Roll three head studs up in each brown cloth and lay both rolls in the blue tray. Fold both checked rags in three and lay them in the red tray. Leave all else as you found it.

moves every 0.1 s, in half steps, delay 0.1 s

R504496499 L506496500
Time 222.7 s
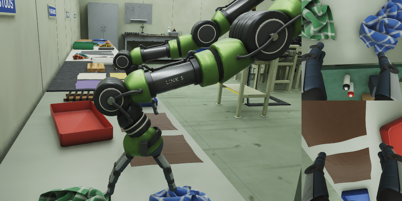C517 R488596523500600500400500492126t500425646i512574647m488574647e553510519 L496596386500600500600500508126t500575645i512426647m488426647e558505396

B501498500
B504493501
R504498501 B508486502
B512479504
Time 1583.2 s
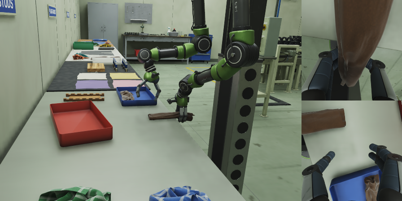C517 R496603609482591463404476488084t500449646i512550647m488550647e572529643 L543630591500600499472501596000t500508643i512492645m488491645e590529515

Lt500488495i500510496m500510496
Lt500492497i500507498m500506498
Lt500497499i500504499m500503499
Lt500499500i500502500m500501500
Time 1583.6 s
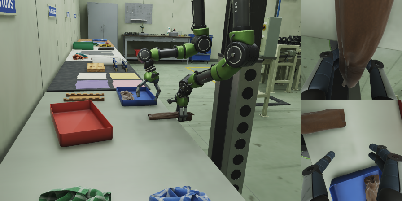C517 R496603609482591463404476488084t500449646i512550647m488550647e572529643 L543630591500600499472501596000t500503641i512495644m488495643e590529515

Lt500501501i500501500m500500501
Lt500503502i500499501m500498501
Lt500503502m500498501
Lt500503502i500499501m500498501
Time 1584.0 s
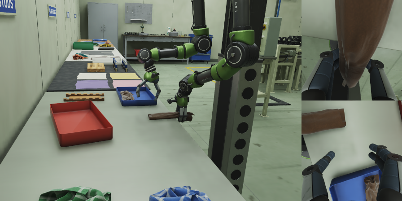C517 R496603609482591463404476488084t500449646i512550647m488550647e572529643 L543630592500600499472501596000t500506643i512494645m488493645e590529515

Lt500502501i500499501m500498501
Lt500502501
hold
Li500499500m500499501
hold
Lt500501500
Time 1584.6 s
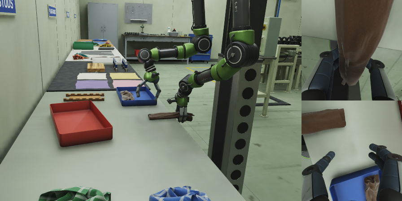C517 R496603609482591463404476488084t500449646i512550647m488550647e572529643 L543630592500600499472501596001t500509645i512492646m488491646e590529515

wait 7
Lm500499500
hold
hold
hold
hold
hold
L500496500
L500494500
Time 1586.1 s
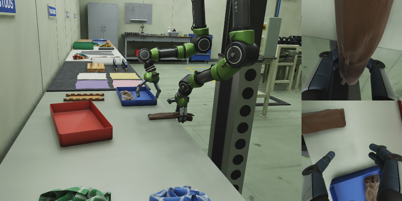C517 R496603609482591463404476488084t500449646i512550647m488550647e572529643 L543630592500600499472501596002t500510645i512491646m488490646e590529515

L500488500
L502484501
L502482501
L502482501i500501500
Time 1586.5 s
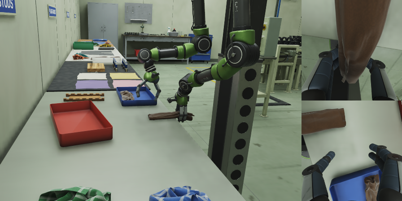C517 R496603609482591463404476488084t500449646i512550647m488550647e572529643 L543628592500600499472501596004t500511645i512490646m488490646e590529514

L500480500
L500480500
L500480500
L500480500t500499500
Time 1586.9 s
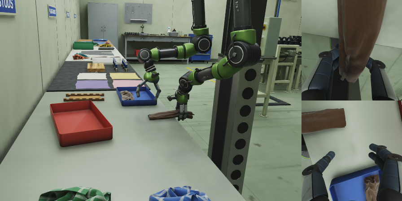C517 R496603609482591463404476488084t500449646i512550647m488550647e572529643 L542625592500600499472501596005t500511645i512489647m488490647e591528513

L500482500
L500484500
hold
hold
